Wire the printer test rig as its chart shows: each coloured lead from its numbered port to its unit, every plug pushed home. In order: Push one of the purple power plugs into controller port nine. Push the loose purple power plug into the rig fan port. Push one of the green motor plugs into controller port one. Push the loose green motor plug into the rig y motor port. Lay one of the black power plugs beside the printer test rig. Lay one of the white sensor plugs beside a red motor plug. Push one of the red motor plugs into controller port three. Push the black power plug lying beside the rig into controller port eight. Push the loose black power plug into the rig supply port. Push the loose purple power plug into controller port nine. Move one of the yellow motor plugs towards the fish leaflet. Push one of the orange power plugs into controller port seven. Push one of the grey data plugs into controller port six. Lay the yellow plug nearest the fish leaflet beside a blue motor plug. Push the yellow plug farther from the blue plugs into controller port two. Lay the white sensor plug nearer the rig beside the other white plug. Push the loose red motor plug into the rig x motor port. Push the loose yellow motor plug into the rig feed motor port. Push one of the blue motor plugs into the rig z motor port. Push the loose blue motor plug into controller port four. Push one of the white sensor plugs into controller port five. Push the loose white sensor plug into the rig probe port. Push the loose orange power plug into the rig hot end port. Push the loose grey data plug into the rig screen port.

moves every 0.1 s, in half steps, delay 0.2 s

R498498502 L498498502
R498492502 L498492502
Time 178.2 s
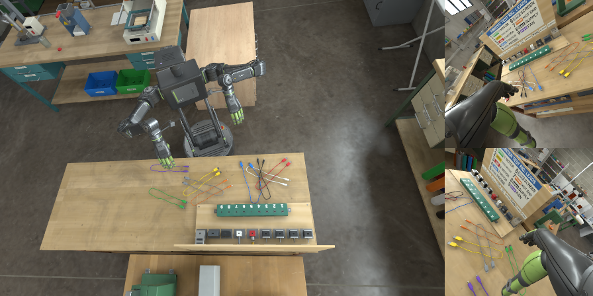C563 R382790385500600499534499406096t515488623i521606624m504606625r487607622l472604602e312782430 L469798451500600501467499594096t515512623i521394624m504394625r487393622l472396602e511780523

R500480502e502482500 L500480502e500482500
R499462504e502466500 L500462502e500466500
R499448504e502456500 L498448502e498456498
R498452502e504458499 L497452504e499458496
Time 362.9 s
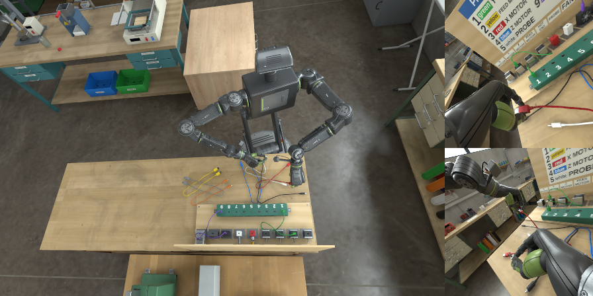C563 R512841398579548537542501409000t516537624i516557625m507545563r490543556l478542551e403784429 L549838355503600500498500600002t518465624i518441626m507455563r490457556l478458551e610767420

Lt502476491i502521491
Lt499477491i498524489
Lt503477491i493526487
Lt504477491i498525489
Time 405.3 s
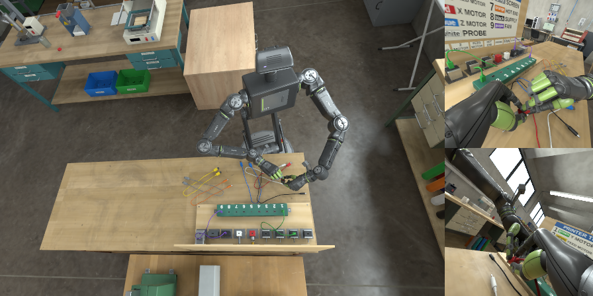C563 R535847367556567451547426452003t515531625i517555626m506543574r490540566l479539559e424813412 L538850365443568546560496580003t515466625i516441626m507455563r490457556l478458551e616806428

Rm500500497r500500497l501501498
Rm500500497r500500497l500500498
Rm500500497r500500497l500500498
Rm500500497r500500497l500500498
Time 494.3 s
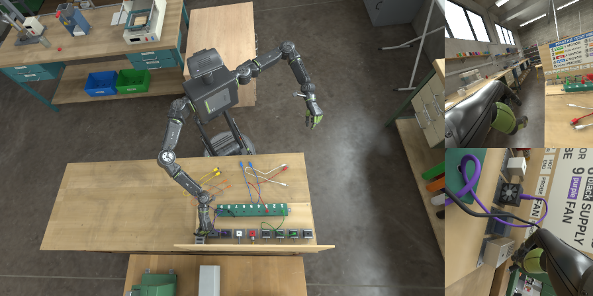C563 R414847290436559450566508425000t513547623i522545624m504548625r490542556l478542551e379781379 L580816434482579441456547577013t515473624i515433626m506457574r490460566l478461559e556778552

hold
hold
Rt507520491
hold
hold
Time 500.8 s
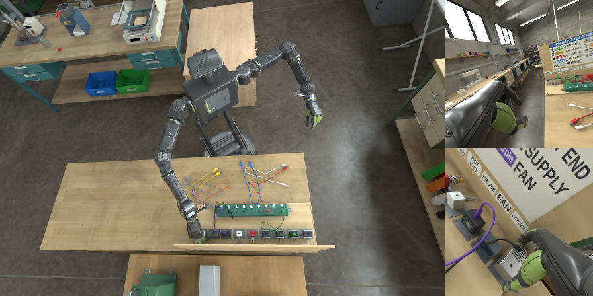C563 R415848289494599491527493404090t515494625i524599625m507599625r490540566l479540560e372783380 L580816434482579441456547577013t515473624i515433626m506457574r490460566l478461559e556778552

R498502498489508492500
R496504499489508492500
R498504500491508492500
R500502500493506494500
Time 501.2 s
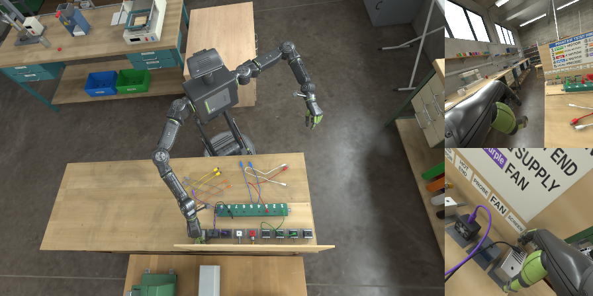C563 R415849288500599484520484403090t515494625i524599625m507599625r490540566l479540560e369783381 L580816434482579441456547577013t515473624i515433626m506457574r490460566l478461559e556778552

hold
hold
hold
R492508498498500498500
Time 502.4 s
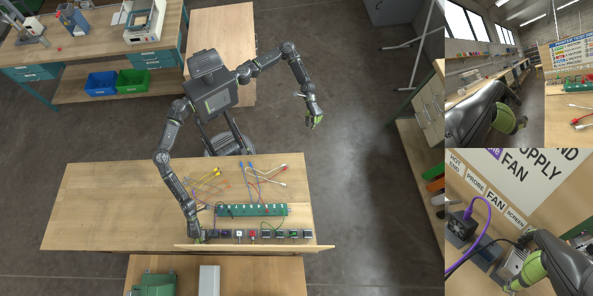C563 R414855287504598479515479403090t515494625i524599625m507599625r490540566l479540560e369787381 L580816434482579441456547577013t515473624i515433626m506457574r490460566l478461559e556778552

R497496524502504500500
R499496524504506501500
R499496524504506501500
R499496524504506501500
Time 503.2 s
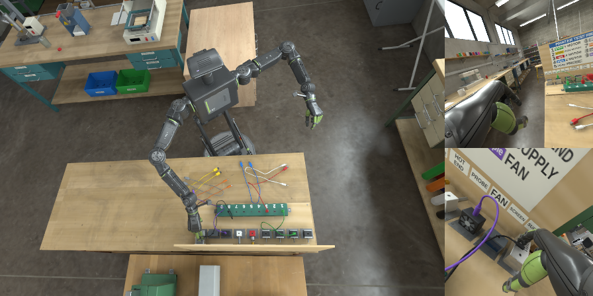C563 R414855296502598482510482402090t515494625i524599625m507599625r490540566l479540560e364785383 L580816434482579441456547577013t515473624i515433626m506457574r490460566l478461559e556778552

R500492502
R500484500
R500474500
R497464504
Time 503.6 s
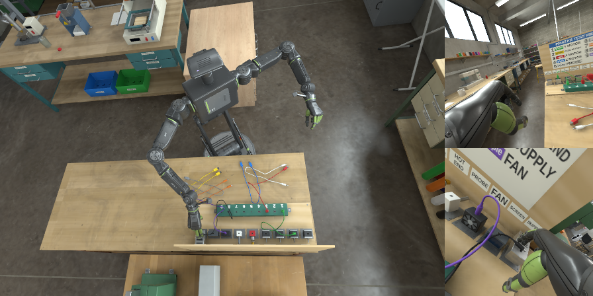C563 R414854299502599484507484402090t515494625i524599625m507599625r490540566l479540560e362784384 L580816434482579441456547577013t515473624i515433626m506457574r490460566l478461559e556778552

R497462505
R497474504
hold
hold
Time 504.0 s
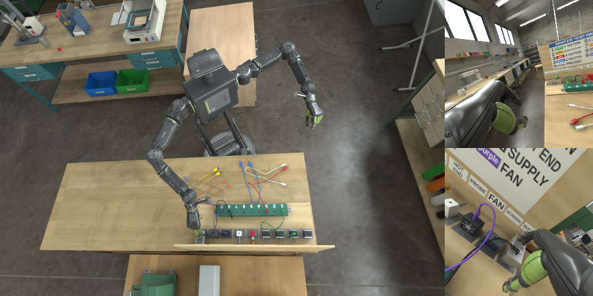C563 R414848299502599484507484402090t515494625i524599625m507599625r490540566l479540560e360782384 L580816434482579441456547577013t515473624i515433626m506457574r490460566l478461559e556778552

R500500502
hold
Rt500499500i499501500m499494500
Rt499497500i496503500m498472493
Rt500495499i494505499m499451472
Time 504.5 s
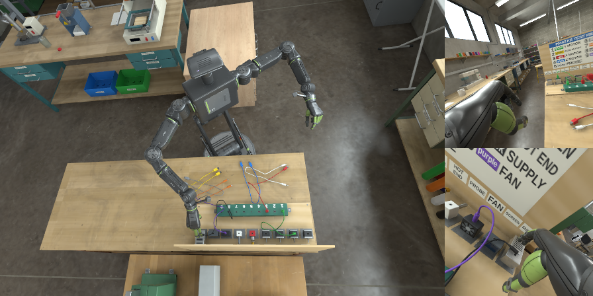C563 R414847299502599484507484401090t515494625i524599625m507599625r490540566l479540560e360781385 L580816434482579441456547577013t515473624i515433626m506457574r490460566l478461559e556778552

Rt500495499i493505499m500455457
Rm503475460
Rm502493481
Rm500498493
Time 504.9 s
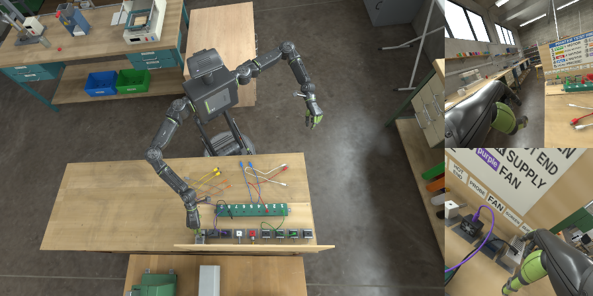C563 R414847299502599484507484401072t515489623i516605624m506546590r490540566l479540560e360781385 L580816434482579441456547577013t515473624i515433626m506457574r490460566l478461559e556778552

Rm500500496
hold
hold
hold
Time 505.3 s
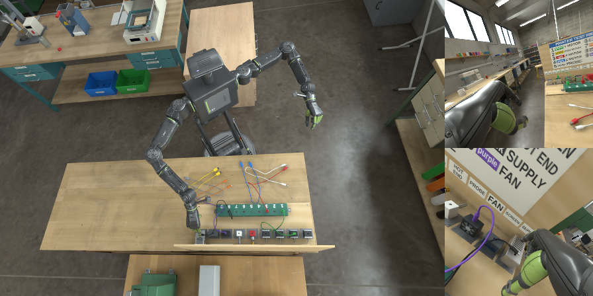C563 R414847299502599484507484401071t515488623i515604624m506543576r490540566l479540560e360781385 L580816434482579441456547577013t515473624i515433626m506457574r490460566l478461559e556778552

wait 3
R497492483508510502500t500516501i500489501
R495486466516522501500t500517501i500488501e556488477
R496484458520526500500t500515501i500487501
R496484462518524500500t500513500i500489500
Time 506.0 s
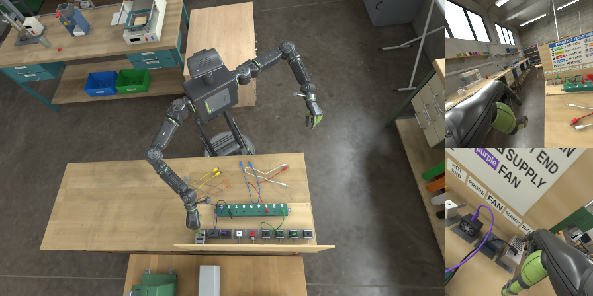C563 R414846297500599488502488401059t515496624i515597626m506544575r490540566l479540560e366780382 L580816434482579441456547577013t515473624i515433626m506457574r490460566l478461559e556778552

R498492479513514499500t500515500i500488500
Rt500513500i500490500
Rt500511500i500489500
Rt500509500i500488500
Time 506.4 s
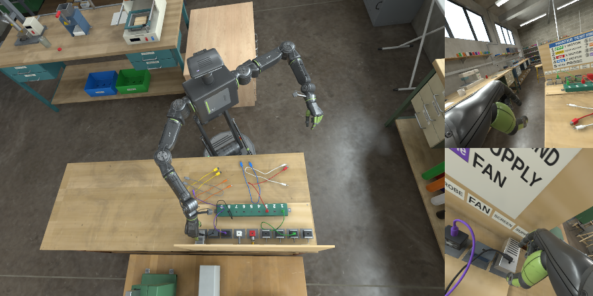C563 R414844291500600500489500401036t515512624i515584626m506544575r490540566l479540560e375780379 L580816434482579441456547577013t515473624i515433626m506457574r490460566l478461559e556778552

Rt500508500i500487500
Rt500500499i500496499
Rt500502500i500495500
Rt500502499i500496499
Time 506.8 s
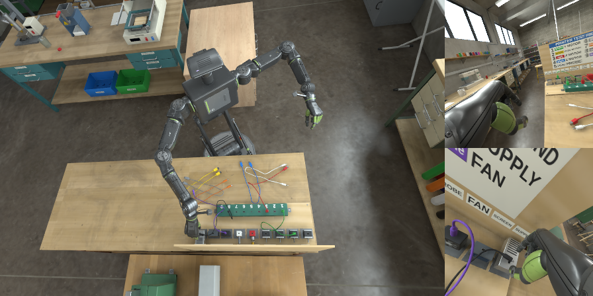C563 R413844291500600500489500401015t515526624i515568626m506543575r490540566l479540560e375780379 L580816434482579441456547577013t515473624i515433626m506457574r490460566l478461559e556778552

R498496502t501512498i501487497m500500497r500500498l500500498
Rt500501500i500497500m500500499r500500501l500499500
Rt500508498i501492498m500500498r500500499l500500499
Rt499497501i499506501m500500502r500500501l500500501
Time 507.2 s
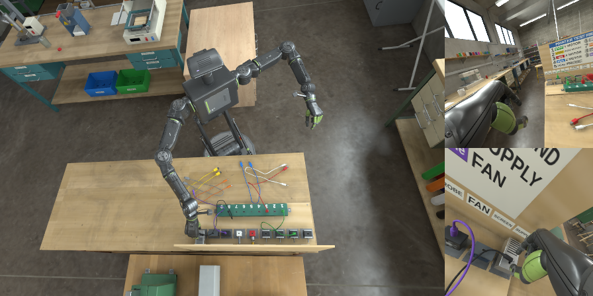C563 R414844291500600500489500401009t515529623i516562624m506543574r490540565l479540559e375780379 L580816434482579441456547577013t515473624i515433626m506457574r490460566l478461559e556778552

Ri499505501
Lt500501500i500499500
Lt500509502i500489502m499499512
Lt499523502i501476502m498487534
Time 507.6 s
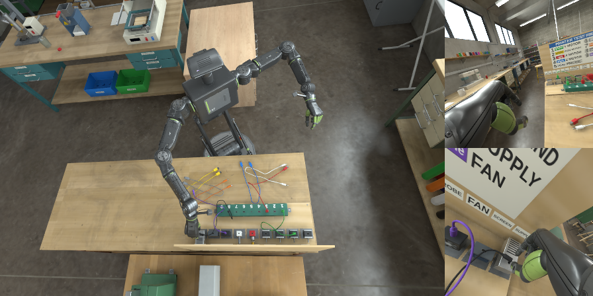C563 R413844291500600500489500401007t515530624i516562625m506543574r490540566l479539559e375780379 L580816434482579441456547577013t515473624i515433626m506457574r490460566l478461559e556778552

Lt500533500i504468499m499457547
Lt500530497i508476497m499443536
Li507485496m502456515
Lm502474502
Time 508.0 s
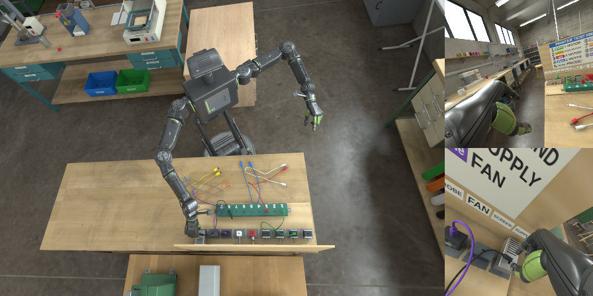C563 R413844291500600500489500401010t515529624i515564625m506544575r490540566l479539559e375780379 L580816434482579441456547577053t515494627i517409628m504443610r490460566l478461559e556778552

hold
hold
R496520491500502500500 Lt500489502i501509500m500511500
R493538482 Lt500484502
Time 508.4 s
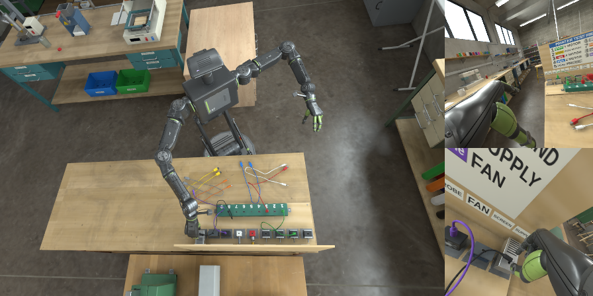C563 R413844291500600500489500401010t515529624i515564625m506544575r490540566l479539559e375780379 L580816434482579441456547577096t515512623i523399626m506394626r490460566l478461559e556778552

R497542487500502502500 Lt500486501i500509500m500511500
R497532495500502502500 Lt500491499i500508499m500511499
R498524502 Lt500492499i500509499m500511499
R497518504 Lt500488500i500510500m500512500
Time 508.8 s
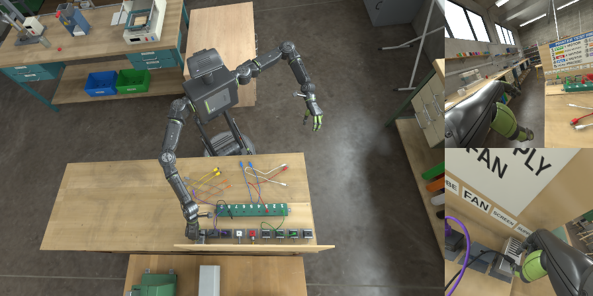C563 R413850288500600500487500401010t515529624i515564625m506544575r490540566l479539559e380784379 L580816434482579441456547577076t515498625i524408626m506406626r490460566l478461559e556778552

Lt500487500i500512500m500512500
R499508504 Lt500489500i500512500m500512500
Lt500491500i500512500m500512500
Lt500491500i500505500m500505500
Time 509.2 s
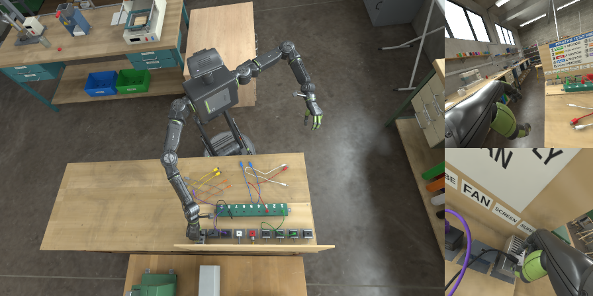C563 R413853288500600499487499401010t515529624i515564625m506544575r490540566l479539559e381787379 L580816434482579441456547577046t515483624i524423626m506422625r490460566l478461559e556778552

Rt501500501 Lt500498500i500505500m500505500
Lt500497500m500503500
Lm500502500
R498508502t500505500i500496500 Lt500497500m500501500
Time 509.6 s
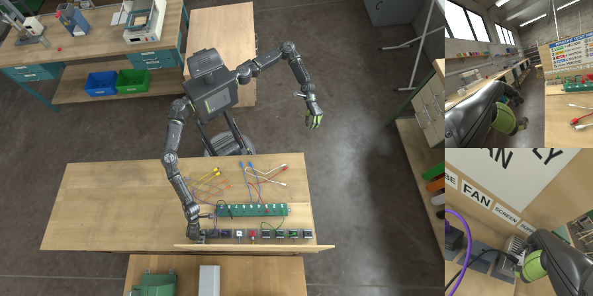C563 R413853288500600499487499401010t515529624i515564625m506544575r490540566l479539559e382787379 L580816434482579441456547577029t515475624i524431626m506431625r490460566l478461559e556778552

R498506502t500506500 Lt500496499i500503499m500502499
R498502502i501495500 Lt500499500i500501500m500501500
Rt501507499i501495500
Rt501507499i501495500
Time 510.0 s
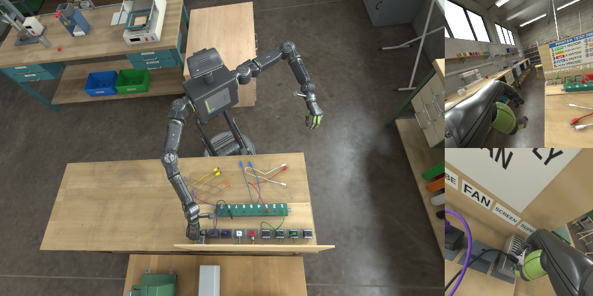C563 R413853288500600500487500401006t514531625i515561625m506543575r490540566l479539559e382787379 L580816434482579441456547577023t515472624i524435625m506434625r490460566l478461559e556778552

Ri500495500
Rt500504499i500497499m500500499
Rt501509497i501492497m500500497r500501498l500500498
Rt502514495i503487495r500500497
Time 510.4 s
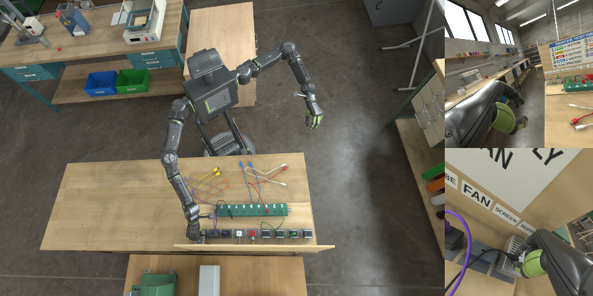C563 R413853288500600500487500401001t515535625i516558626m506543575r490540566l479539559e382786379 L580816434482579441456547577024t515473624i524434625m506434625r490460566l478461559e556778552

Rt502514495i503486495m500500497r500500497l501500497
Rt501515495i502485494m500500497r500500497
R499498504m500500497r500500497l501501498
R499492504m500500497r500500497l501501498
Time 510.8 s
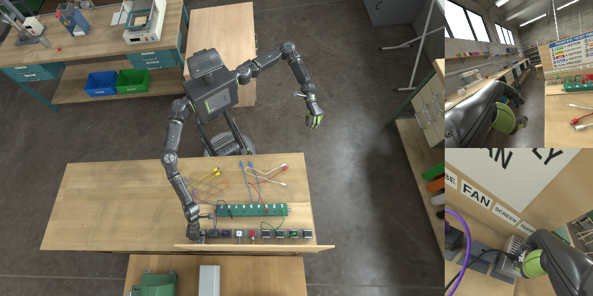C563 R413853288500600500487500401000t515537624i517557626m506544571r490540563l479539557e381786379 L580816434482579441456547577024t515473624i524434625m506434625r490460566l478461559e556778552

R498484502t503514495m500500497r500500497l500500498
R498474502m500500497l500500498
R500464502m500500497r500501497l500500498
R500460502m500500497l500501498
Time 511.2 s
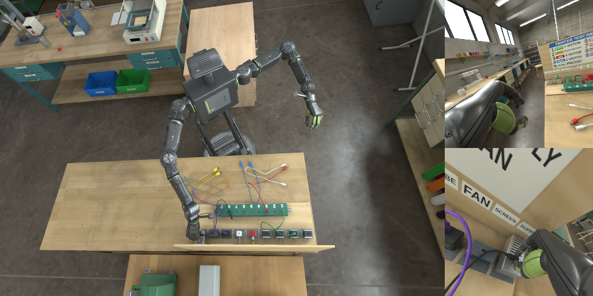C563 R413852288499600500487500401000t514536624i516557625m506544567r490540560l479540554e380785379 L580816434482579441456547577024t515473624i524434625m506434625r490460566l478461559e556778552

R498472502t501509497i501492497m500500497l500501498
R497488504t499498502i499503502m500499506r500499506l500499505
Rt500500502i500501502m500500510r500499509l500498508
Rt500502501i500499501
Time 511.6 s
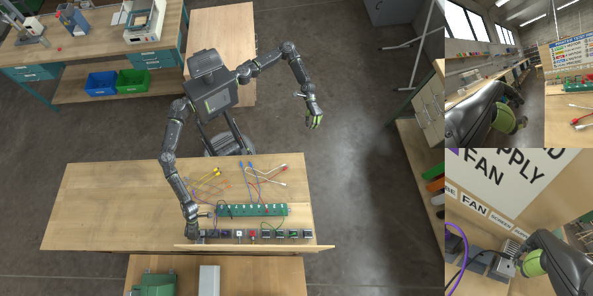C563 R413846288499600500487500401000t515541623i517551624m507544564r491541557l479541552e379783379 L580816434482579441456547577024t515473624i524434625m506434625r490460566l478461559e556778552

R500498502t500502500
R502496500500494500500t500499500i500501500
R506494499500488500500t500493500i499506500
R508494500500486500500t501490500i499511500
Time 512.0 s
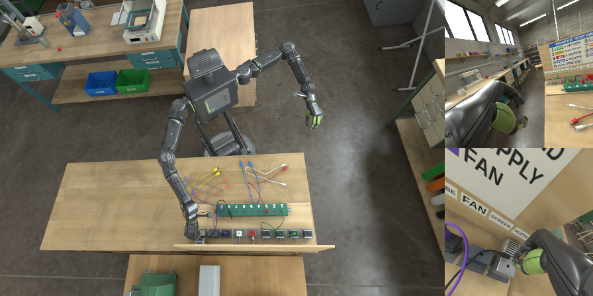C563 R413845288499600500487500401000t515540625i516553626m507544574r491540566l478539560e379783379 L580816434482579441456547577024t515473624i524434625m506434625r490460566l478461559e556778552

R510494502500486500500t501490500e504496499
R508494502500486498500t500494500e502496500
R508494500498486498500
R504496501498490500500
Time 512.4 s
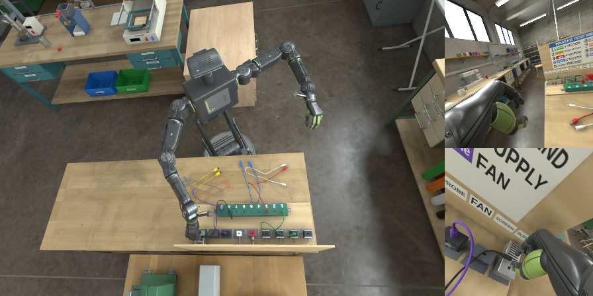C563 R415845288499600500496500400006t515532625i516562626m507544574r490540566l478539560e379782379 L580816434482579441456547577024t515473624i524434625m506434625r490460566l478461559e556778552

hold
hold
R497514493
R497532485
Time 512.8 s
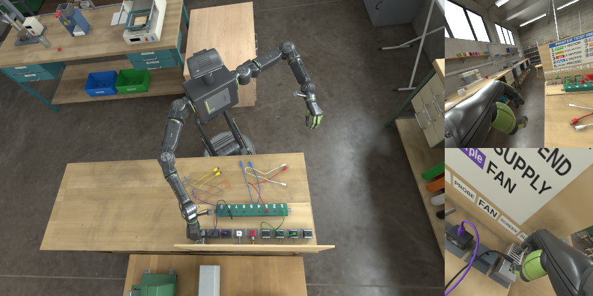C563 R416844287500600499504499400010t515529625i516564626m507544574r490540566l478539560e379782379 L580816434482579441456547577024t515473624i524434625m506434625r490460566l478461559e556778552

R499538487502502498500
R499532496
R498526502
R497518504
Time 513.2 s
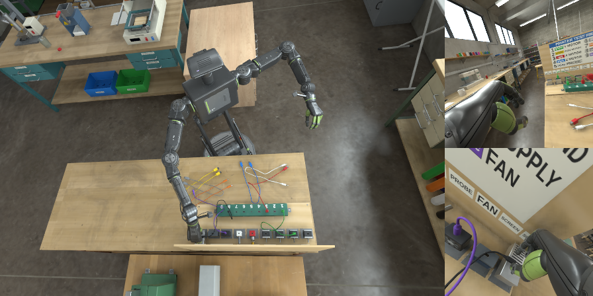C563 R416851285500600501503501400010t515529625i516564626m507544574r490540566l478539560e386788378 L580816434482579441456547577024t515473624i524434625m506434625r490460566l478461559e556778552

hold
R499504504
Ri499501500
hold
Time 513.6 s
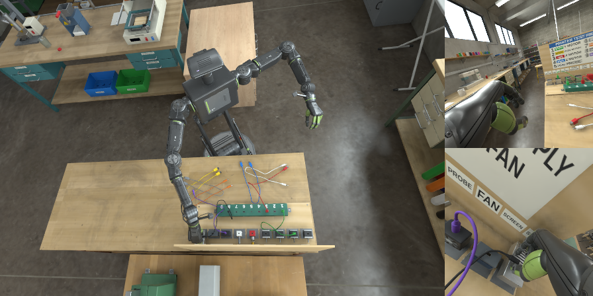C563 R416853285501600500503500400010t515529625i515564626m507544574r490540566l478539560e386789378 L580816434482579441456547577024t515473624i524434625m506434625r490460566l478461559e556778552

Rt500507500i500495500
R497502504
R497500504i501494500
Rt500506499i501493499
Rt500506500i501493500
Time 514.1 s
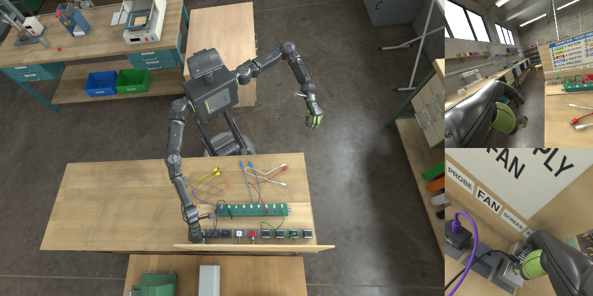C563 R416853285501600500503500400003t515534625i515561626m507544574r490540566l478539560e386789378 L580816434482579441456547577024t515473624i524434625m506434625r490460566l478461559e556778552

R499500504t501504499i501495499
Rt501509496i502490496m500499498r500500498l501501498
Rt502514494i503485493m500500497r500500497
Rt501515494m500500497l501500497
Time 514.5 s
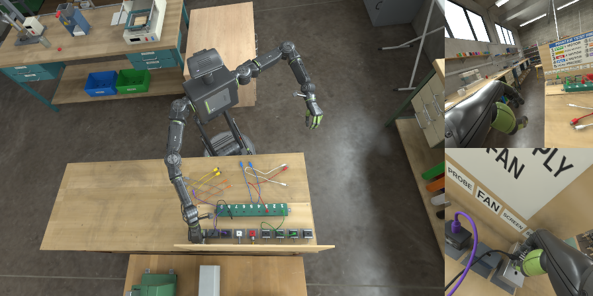C563 R416853285500600500503500400000t515536625i516558627m507544574r490540566l478539560e386789378 L580816434482579441456547577024t515473624i524434625m506434625r490460566l478461559e556778552

Ri502486495m500500497r500500497l500500497
Rm500500497r500500497
R497494504t502515495m500500497l500500498
R498488502m500500497r500500497l500501498
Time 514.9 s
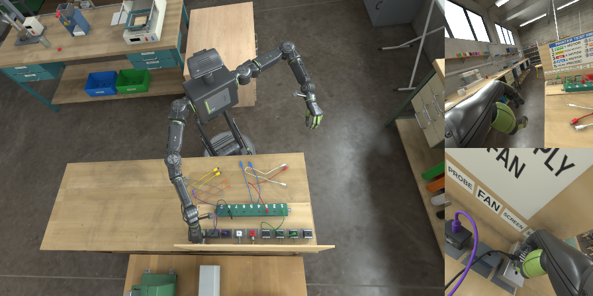C563 R416853285500600500503500400000t515537624i517557625m507544570r491540562l479540556e386789378 L580816434482579441456547577024t515473624i524434625m506434625r490460566l478461559e556778552

R498480502
R498472502m500500497r499500497l500501498
R497464504
R499462504m500500497r500501498l500501498
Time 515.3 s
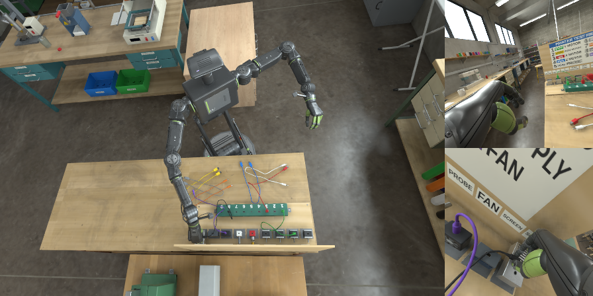C563 R416851285500600500503500400000t515537624i516558626m507544567r491540559l479541554e385787378 L580816434482579441456547577024t515473624i524434625m506434625r490460566l478461559e556778552

R498474502
R498490502
Rm500501499r499502499l500500499
hold
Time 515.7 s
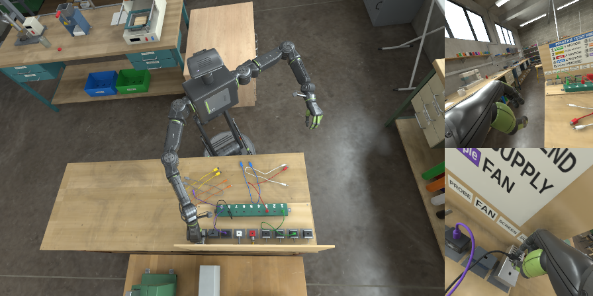C563 R416845285500600500503500400000t515537624i516558626m507544564r490541557l478541552e383785378 L580816434482579441456547577024t515473624i524434625m506434625r490460566l478461559e556778552

R497496504
R494486517498500498500
R489476534499498496500e439472510
R482466558497498493500
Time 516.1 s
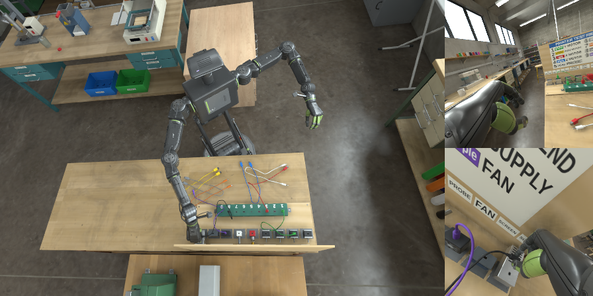C563 R416845285501600500503500400000t515537624i516558626m507545563r490542556l478542551e381783379 L580816434482579441456547577024t515473624i524434625m506434625r490460566l478461559e556778552

R479464573498498489500
R479468583498498489500
R480476586498498489500
R484482587498498489500
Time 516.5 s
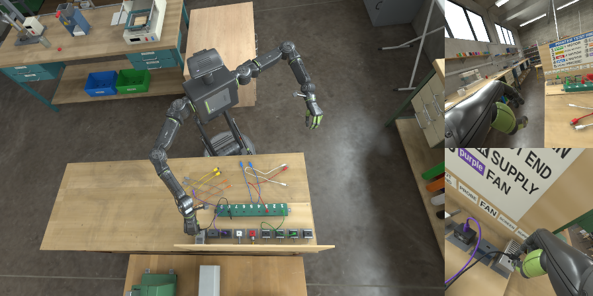C563 R413839295505600498504498400000t515537624i516558626m507545563r490542556l478542551e365778383 L580816434482579441456547577024t515473624i524434625m506434625r490460566l478461559e556778552

R484488587500498490500
R488492587500498490500
R490496590498498489500
R491502590498496489500
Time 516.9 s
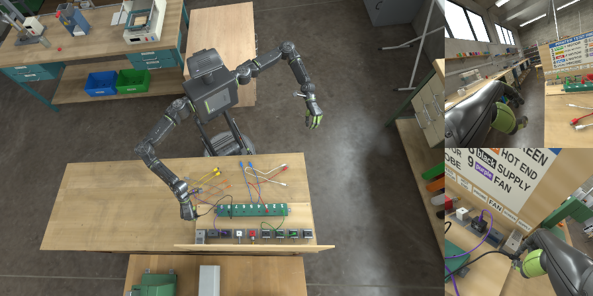C563 R410835314512599496505495400000t515537624i516558626m507545563r490542556l478542551e347777392 L580816434482579441456547577024t515473624i524434625m506434625r490460566l478461559e556778552

R494504589500496490500
R496506587500496490500
R499510585498498489500
R499510571500498492500
